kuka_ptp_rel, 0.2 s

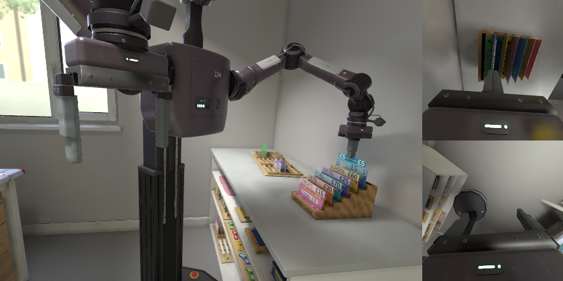R joints 18 135 -9 130 -68 40 127, 319 -383 1134, 0 0 -100, 0 -100 0, 110. L joints -41 133 12 85 -54 34 75, 500 473 1005, 0 0 -100, -66 -75 0, 0. Torso joints 761. Base. Camera 582 -519 1198, -63 76 -19, 76 64 4

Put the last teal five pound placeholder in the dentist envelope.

L: PTP_REL {A1 -1.45, A2 -0.11, A3 0.33, A4 -0.48, A5 0.90, A6 -0.47, A7 0.28}
